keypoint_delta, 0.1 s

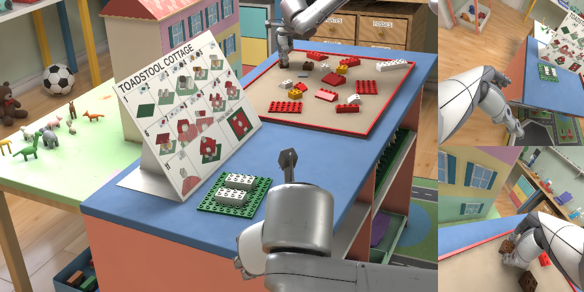R 176 681 1854, 0 100 0, -11 0 99, 19, tips 15 26 134, 17 77 136, 7 47 80, -11 43 72. L 68 540 682, 49 57 66, 84 -50 -19, 104, tips 9 10 133, 25 -112 135, 6 -113 135, -11 -113 131. Base. Camera 716, -3 48 88, 100 7 0

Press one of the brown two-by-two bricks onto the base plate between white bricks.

R501503500498501505500501494t501504500i500495500m500500500r500500500 L500500500 B500500500
